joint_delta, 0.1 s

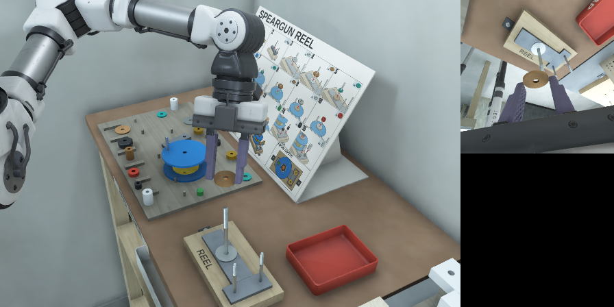R joints -48 108 78 118 45 83 70, 558 -165 1035, -33 -26 -91, 62 -79 0, 37. Torso joints 615. Base. Camera 191 -638 1503, 51 64 -58, 78 -62 0

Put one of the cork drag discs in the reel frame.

R521497513503511480486491
